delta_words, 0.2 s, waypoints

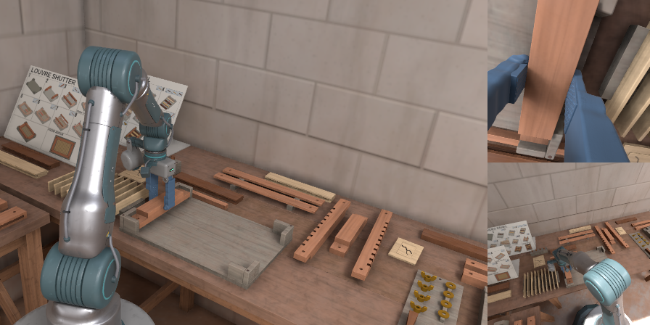R -199 717 1228, 1 100 0, -87 1 50, 44. Base. Camera 761, 4 42 91, 99 -10 0

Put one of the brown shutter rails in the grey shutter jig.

R left 1 down 10 away 1 tipaway 0 close 10 B500500500
